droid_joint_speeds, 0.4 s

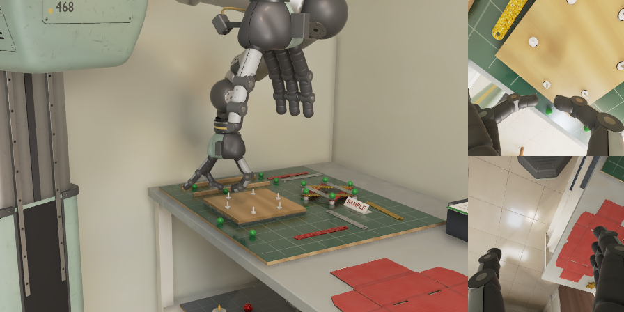R joints 120 11 -113 97 -69 27 85, 513 -20 357, 0 0 -100, 0 100 0, 126, tips 0 -75 145, 23 74 147, 0 74 147, -23 74 147. L joints 79 18 140 134 60 -40 -42, 121 407 67, 0 1 -100, 97 25 0, 19, tips 0 19 129, 23 -103 129, 0 -18 130, -23 -99 132. Torso joints 880. Base. Camera 948 -688 487, -58 78 -24, 81 59 0

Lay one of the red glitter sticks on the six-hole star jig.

[0.00, 0.00, 0.00, 0.00, 0.00, 0.00, 0.00, 0.00, 0.000, 0.000, 0.000, 0.000, 0.000, 0.000, 0.000, 0.000, 0.000, 0.000, 0.000, 0.000, 0.08, 0.03, -0.10, 0.11, 0.09, 0.05, -0.15, 0.85, 0.000, 0.000, 0.000, 0.000, 0.000, 0.000, 0.000, 0.000, 0.000, 0.000, 0.003, 0.002, 0.000, 0.000, 0.000, 0.000]
